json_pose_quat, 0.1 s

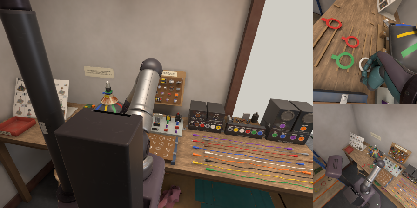R 505 253 15, -18 -15 -97, 26 95 -19, 0, tips 18 37 107, 19 53 107, 7 45 63, -10 43 56, -21 42 50. Base. Camera -334 -149 708, 87 16 -46, 20 -98 3
{"arm": {"position": [0.505, 0.253, 0.015], "rotation": [0.080, -0.138, -0.983, 0.086], "gripper": 0.000, "thumb": [0.018, 0.037, 0.107], "index": [0.019, 0.053, 0.107], "middle": [0.007, 0.045, 0.063], "ring": [-0.010, 0.043, 0.056], "little": [-0.021, 0.042, 0.050]}, "base": [0.000, 0.000, 0.000]}

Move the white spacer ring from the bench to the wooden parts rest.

{"arm": {"position": [0.505, 0.251, 0.003], "rotation": [0.100, -0.136, -0.981, 0.097], "thumb": [0.019, 0.043, 0.104], "index": [0.019, 0.050, 0.106], "middle": [0.007, 0.045, 0.064], "ring": [-0.011, 0.043, 0.056], "little": [-0.021, 0.042, 0.051]}}
